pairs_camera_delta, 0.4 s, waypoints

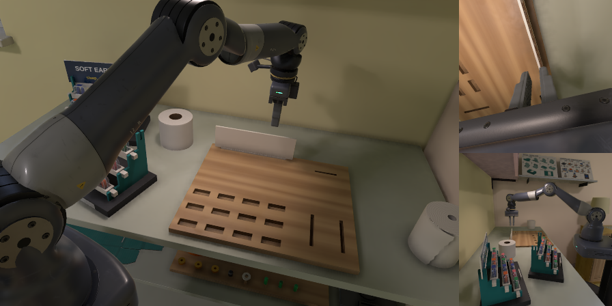R 129 -92 886, -6 82 57, 23 -55 80, 16. Base. Camera 1320, 5 -81 -58

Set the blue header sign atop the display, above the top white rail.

position x=+8 y=+20 z=+19 rotation rx=+0.3 ry=+0.2 rz=-0.3
